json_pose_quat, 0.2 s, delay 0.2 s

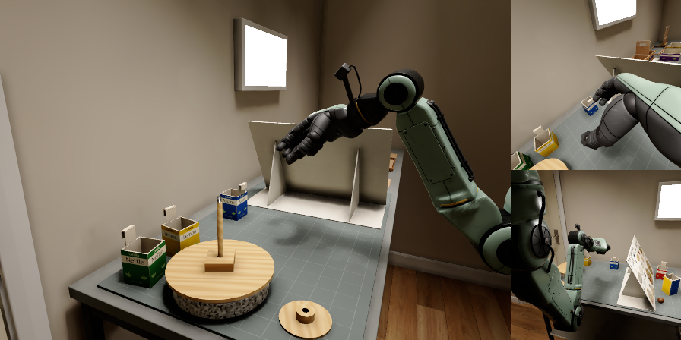R 605 256 229, 44 59 -67, 80 -61 -1, 77, tips 19 8 149, 30 104 150, 8 105 150, -14 49 80. Base. Camera 123 780 375, 73 -64 -26, -66 -75 0
{"arm": {"position": [0.605, 0.256, 0.229], "rotation": [0.181, -0.820, -0.405, -0.360], "gripper": 0.077, "thumb": [0.019, 0.008, 0.149], "index": [0.030, 0.104, 0.150], "middle": [0.008, 0.105, 0.150], "ring": [-0.014, 0.049, 0.080]}, "base": [0.000, 0.000, 0.000]}

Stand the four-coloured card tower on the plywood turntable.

{"arm": {"position": [0.633, 0.177, 0.282], "rotation": [0.187, -0.813, -0.414, -0.364], "ring": [-0.014, 0.048, 0.079]}}
